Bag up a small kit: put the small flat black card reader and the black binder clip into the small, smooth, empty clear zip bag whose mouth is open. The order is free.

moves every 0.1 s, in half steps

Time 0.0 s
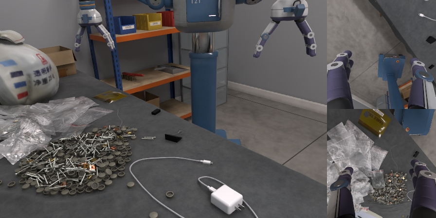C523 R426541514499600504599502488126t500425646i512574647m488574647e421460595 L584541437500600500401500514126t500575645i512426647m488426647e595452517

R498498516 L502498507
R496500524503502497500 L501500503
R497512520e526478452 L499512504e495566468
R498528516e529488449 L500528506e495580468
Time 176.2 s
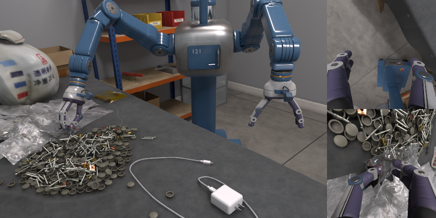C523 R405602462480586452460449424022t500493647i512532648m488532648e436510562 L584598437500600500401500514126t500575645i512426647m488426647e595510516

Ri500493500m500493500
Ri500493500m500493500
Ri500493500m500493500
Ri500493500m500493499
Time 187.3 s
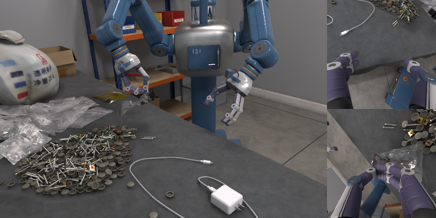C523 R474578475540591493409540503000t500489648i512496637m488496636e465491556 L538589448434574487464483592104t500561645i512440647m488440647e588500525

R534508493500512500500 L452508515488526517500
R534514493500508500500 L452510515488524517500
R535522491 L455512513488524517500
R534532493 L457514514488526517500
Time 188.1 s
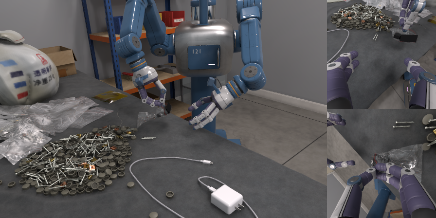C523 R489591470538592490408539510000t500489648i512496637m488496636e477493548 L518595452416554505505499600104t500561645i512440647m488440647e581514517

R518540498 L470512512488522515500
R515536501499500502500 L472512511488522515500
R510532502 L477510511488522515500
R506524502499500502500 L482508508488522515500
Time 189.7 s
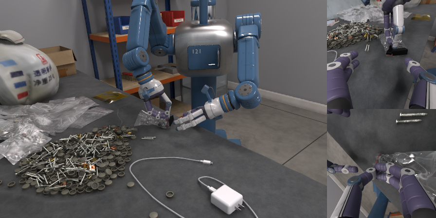C523 R492602469536593490408537510000t500489648i512496636m488496636e481497543 L510599454411541521529515594104t500561645i512440647m488440647e579528511

L488506510500502500500
L476514515500504500500
R501496503 L471518515
L474520514
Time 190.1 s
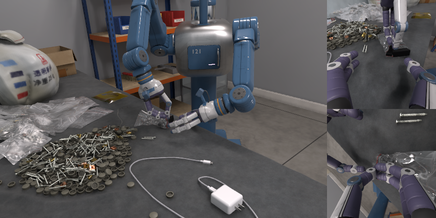C523 R492601469536593490408537510000t500489648i512496636m488496636e481497543 L506602455412541523531514594104t500561645i512440647m488440647e577532510

R501494504 L476516513
L481508512
L483504513
L483500511
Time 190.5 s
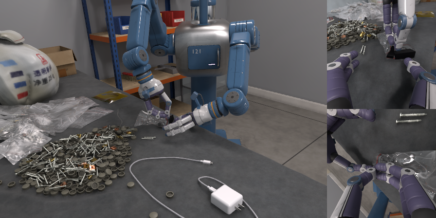C523 R492601469536593490408537510000t500489648i512496636m488496636e481497543 L500605457412541523531514594104t500561645i512440647m488440647e574534511

L485498512
L487496512
L488496510
L486496510
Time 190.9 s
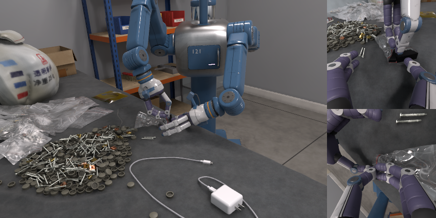C523 R492601469536593490408537510000t500489648i512496636m488496636e481497543 L498605457412541523531514594104t500561645i512440647m488440647e572535511

L485496512
L487498512
L487496512
L490496511
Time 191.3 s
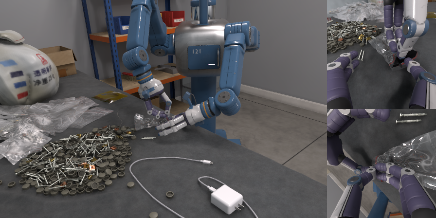C523 R492601469536593490408537510000t500489648i512496636m488496636e481497543 L494605458412541523531514594104t500561645i512440647m488440647e570535512

L492496510
hold
hold
hold
hold
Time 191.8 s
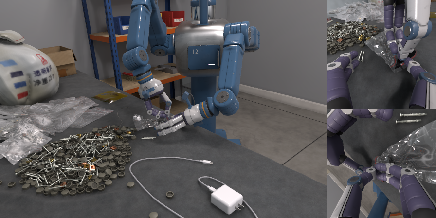C523 R492601469536593490408537510000t500489648i512496636m488496636e481497543 L493605458412541523531514594104t500561645i512440647m488440647e570536512

Lt500501500
hold
hold
hold
hold
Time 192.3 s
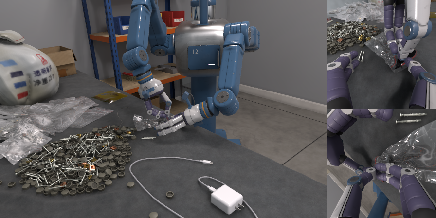C523 R492601469536593490408537510000t500489648i512496636m488496636e481497543 L493605458412541523531514594106t500562645i512440647m488440647e570536512

L504496508t500499500
L509496505499500502500
L516496504
L520496503501500503500
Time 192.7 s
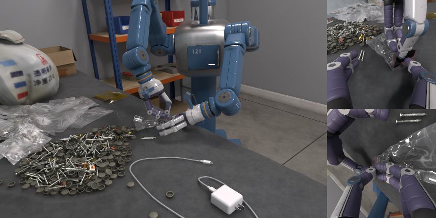C523 R492601469536593490408537510000t500489648i512496636m488496636e481497543 L495605458411540523531515594105t500562645i512440647m488440647e571535512

L523494500501500503500
L524496494501500504500
L521496490501502504500
R501498503 L514496490501502504500
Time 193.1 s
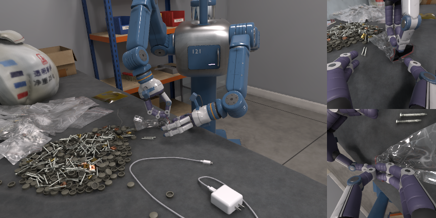C523 R492601469536593490408537510000t500489648i512496636m488496636e481497543 L500605455410538523531515594105t500562645i512440647m488440647e574537510

L508496490501500504500
L502498494
L498498499
hold
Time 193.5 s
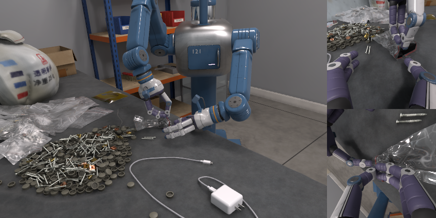C523 R492601469536593490408537510000t500489648i512496636m488496636e481497543 L500605452410536524531515594105t500562645i512440647m488440647e575541508

L499494508
hold
hold
L495498507501500503500
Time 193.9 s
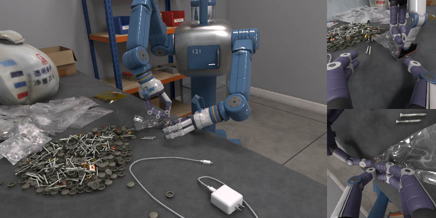C523 R492601469536593490408537510000t500489648i512496636m488496636e481497543 L500605452410536523530515594105t500562645i512440647m488440647e575542508

L489498507
R501496503 L488498509501500503500
L488496509
R501496504 L488496510499500502500
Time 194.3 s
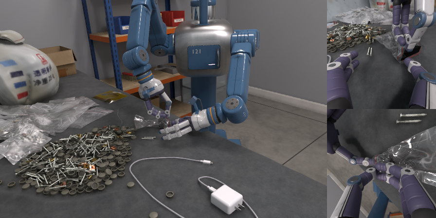C523 R493601469536593490408537510000t500489648i512496636m488496636e481497543 L498605451409535524530515594105t500562645i512440647m488440647e575545508

L489496513
L489494513
R501496503 L489494513
L489494513
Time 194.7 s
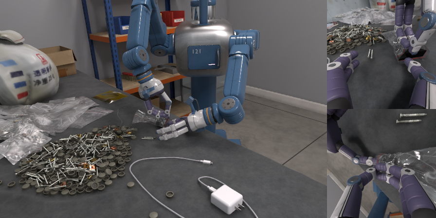C523 R493601469536593490408537510000t500489648i512496636m488496636e481497544 L494605451409534524530515594105t500562645i512440647m488440647e573547508

L491494514
L496496516
hold
hold
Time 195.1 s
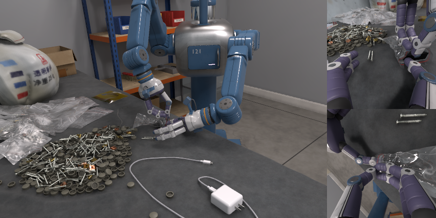C523 R493600469536593490408537510000t500489648i512496636m488496636e481497544 L492605451409534524530515594105t500562645i512440647m488440647e573548509

hold
R499498504
L506494513
L517494512
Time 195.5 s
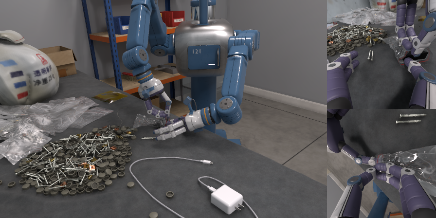C523 R492601469536593490408537510000t500489648i512496636m488496636e481497544 L493605451409534524530515594105t500562645i512440647m488440647e573548509

L529494513
L540492512
R501496503 L546488513499500497500
R501490503 L552480508497500490500
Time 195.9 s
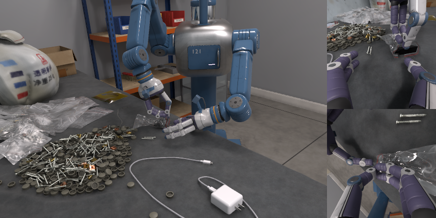C523 R492600469536593490408537510000t500489648i512496636m488496636e481497544 L502604451410536523530515594105t500562645i512440647m488440647e576542508

R501482504 L557468502497502486500
R501474504501500504500 L559454496495502483500
R501470504501500509500 L560442492495500479500
R499462504500500511500 L559434490494500475500
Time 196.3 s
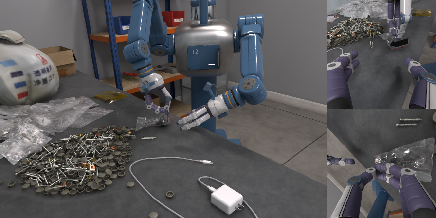C523 R492596469533594491406534510000t500489648i512496636m488496636e483494546 L513596449414547522532514594105t500562645i512440647m488440647e581529510

R498458506502500513500 L553428489492500474500
R497456503502498513500 L549426488492500474500
R497454503502496513500 L546426489493500472500
R496452505502496513500 L537434492492502474500
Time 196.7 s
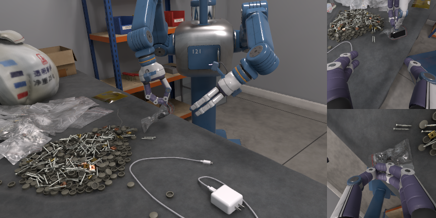C523 R491587469524597492404525509000t500489648i512496636m488496636e487491549 L524582445425564519534512593105t500562645i512440647m488440647e585518513

R494450504502496513500 L529440496494502476500
R492450505502496513500 L522456499495500483500
R492450505501496515500 L516472504498500489500
R492452504501494515500 L509486505498500495500
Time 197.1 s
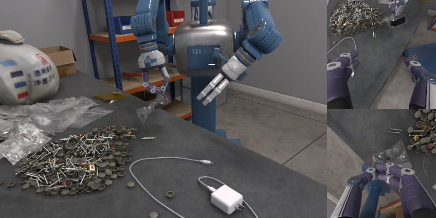C523 R489575470512599493401513506000t500489648i512496636m488496636e491488553 L530572443435574517536511593105t500562645i512440647m488440647e585515515

R492454504502494513500
R490454505500494511500
R490456505500492511500
R489460507500490511500 L500498511
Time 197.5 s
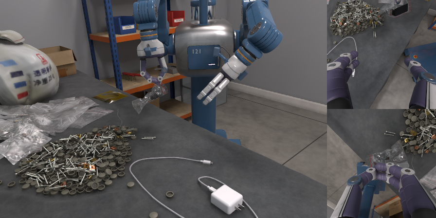C523 R487566470504600494400504500000t500489648i512496636m488496636e494486556 L530572443435574516536511593105t500562645i512440647m488440647e585514515

R490464505501490509500
R492470505500492506500
R492478504498496506500
R496488505499498504500
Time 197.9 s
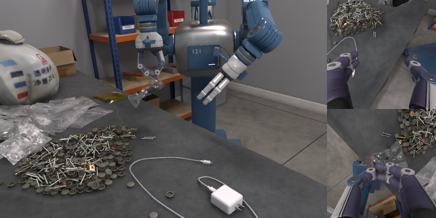C523 R484561470500600494400499496000t500489648i512496636m488496636e494485557 L529572443435574516536511593105t500562645i512440647m488440647e585514515

hold
hold
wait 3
L500498511
hold
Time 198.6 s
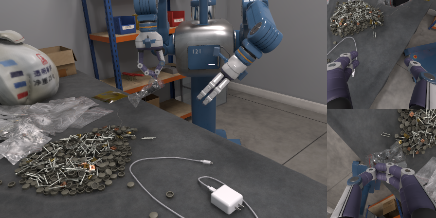C523 R484561470499600494400499495000t500489648i512496636m488496636e494485557 L530572443435574516536511593105t500562645i512440647m488440647e585514515

hold
hold
R490498505499494502500
R475498504501486504500
